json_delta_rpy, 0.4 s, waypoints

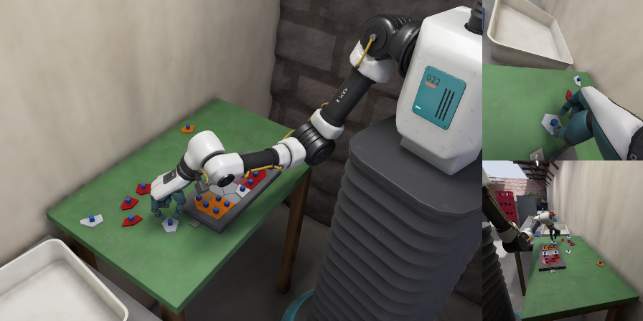R 507 -363 905, -1 0 -100, 88 -47 -1, 11, tips 15 28 124, 15 66 126, 6 43 74, -10 40 66, -21 39 60. Base. Camera 825 344 1726, -47 -61 -64, -81 59 3

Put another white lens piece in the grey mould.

{"arm": {"position": {"x": -1.6, "y": 0.4, "z": -17.3}, "rotation": {"roll": -0.2, "pitch": -0.4, "yaw": 0.1}, "grip": 0.11, "thumb": {"thumb_x": 0.1, "thumb_y": -0.4, "thumb_z": 0.1}, "index": {"index_x": -0.2, "index_y": -0.3, "index_z": -0.1}, "middle": {"middle_x": -0.1, "middle_y": 0.4, "middle_z": -0.3}, "ring": {"ring_x": 0.0, "ring_y": 0.0, "ring_z": -0.2}, "little": {"little_x": 0.5, "little_y": 0.2, "little_z": -0.6}}, "base": {"forward": -0.1, "left": 0.0, "turn_left": 0.0}}
